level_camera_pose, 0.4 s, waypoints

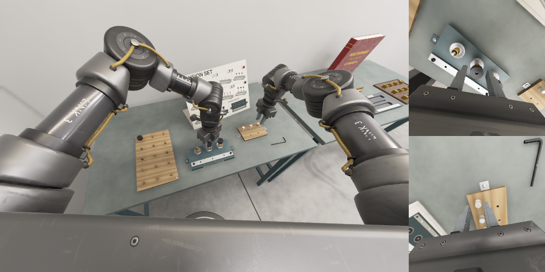R 327 594 543, 0 100 0, 30 0 -95, 29. L 22 569 370, 0 100 0, 71 0 70, 43. Base. Camera 650, 0 81 59, 100 0 0
R582649386500600500530500405029 L506642342500600500571500570043 B500500500

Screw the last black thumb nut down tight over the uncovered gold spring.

R582648386 L495631344500600500522500598043
